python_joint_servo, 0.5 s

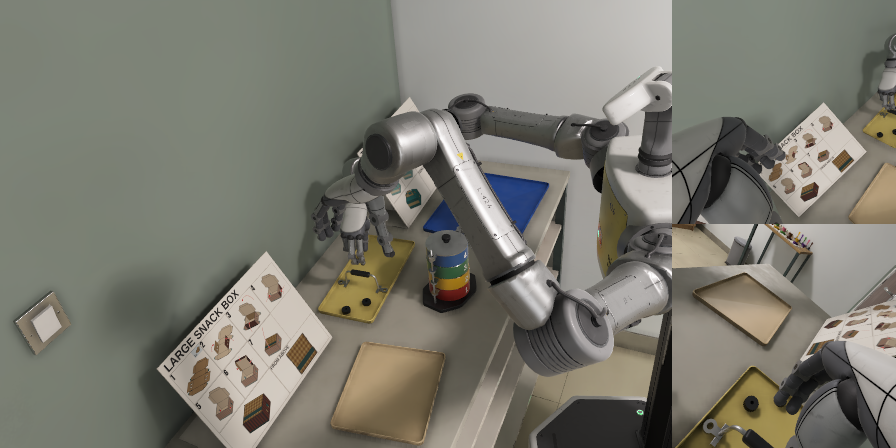R joints 78 54 -77 78 121 -56 -50, 723 -193 928, -1 0 -100, 18 98 0, 43, tips 14 21 134, 25 80 136, 7 80 135, -11 44 71. L joints 95 76 -37 90 102 -99 15, 603 351 1392, 0 -1 -100, -87 50 0, 104, tips 9 10 133, 25 -112 135, 7 -113 135, -11 -113 131. Torso joints 701. Base. Camera 428 1164 1995, 21 -80 -56, -98 -15 -15
right.servo_j([1.364, 0.934, -1.349, 1.368, 2.107, -0.970, -0.868])
right.gripper.move(0.043)
right.move_thumb(0.014, 0.021, 0.134)
right.move_index(0.025, 0.080, 0.136)
right.move_middle(0.007, 0.080, 0.135)
right.move_ring(-0.011, 0.044, 0.071)
left.servo_j([1.652, 1.334, -0.652, 1.573, 1.786, -1.727, 0.254])
left.gripper.move(0.104)
left.move_thumb(0.009, 0.010, 0.133)
left.move_index(0.025, -0.112, 0.135)
left.move_middle(0.007, -0.113, 0.135)
left.move_ring(-0.011, -0.113, 0.131)
torso.move(0.701)
base.move(0.000, 0.000, 0.000)

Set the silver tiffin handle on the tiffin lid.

right.servo_j([1.335, 0.903, -1.373, 1.338, 2.050, -0.884, -0.796])
right.move_thumb(0.013, 0.021, 0.134)
right.move_ring(-0.011, 0.044, 0.070)
